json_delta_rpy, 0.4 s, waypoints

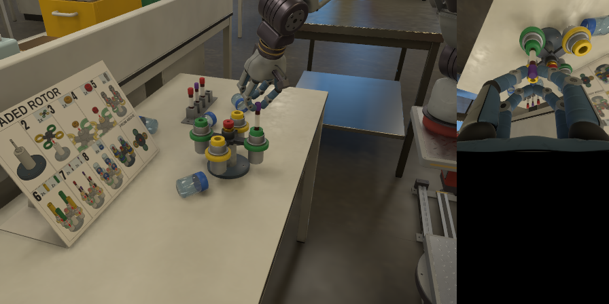R 822 315 210, 26 -27 -92, 71 70 -1, 10, tips 18 -13 146, 18 13 146, -18 6 145, -18 -6 145. Base. Camera 615 1180 601, 26 -81 -52, -95 -30 0

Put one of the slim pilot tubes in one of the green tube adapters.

{"arm": {"position": {"x": -0.1, "y": 0.0, "z": -41.4}, "rotation": {"roll": 0.4, "pitch": 0.0, "yaw": -0.3}, "grip": 0.00, "thumb": {"thumb_x": 0.0, "thumb_y": 8.7, "thumb_z": -3.5}, "index": {"index_x": 0.0, "index_y": -12.8, "index_z": -5.0}, "middle": {"middle_x": 0.0, "middle_y": -10.6, "middle_z": -5.0}, "ring": {"ring_x": 0.0, "ring_y": 9.9, "ring_z": -4.9}}, "base": {"forward": -0.2, "left": -0.5, "turn_left": 0.0}}
